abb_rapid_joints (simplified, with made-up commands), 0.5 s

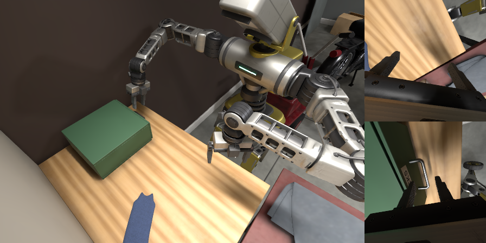R joints 95 86 -108 113 81 -67 -71, 391 -399 923, 21 4 -98, -96 -16 -21, 44. L joints 89 45 -85 124 -88 95 -51, 347 140 1002, 0 0 -100, -77 64 0, 110. Torso joints 435. Base. Camera 693 331 1576, -43 -54 -72, -77 64 -2
T_ROB_R: MoveAbsJ [95.3,86.3,-107.7,113.1,81.4,-66.8,-71.0], v10, fine, tool0;
T_ROB_R: g_MoveTo 44.0;
T_ROB_L: MoveAbsJ [89.4,44.9,-84.6,124.2,-87.7,94.5,-50.6], v10, fine, tool0;
T_ROB_L: g_MoveTo 110.0;
Set_torso [435.1];
Set_base [0.0,0.0,0.0];

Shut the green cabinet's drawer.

T_ROB_R: MoveAbsJ [101.0,99.2,-97.7,124.1,87.2,-82.1,-74.3], v200, fine, tool0;
T_ROB_R: g_MoveTo 110.0;
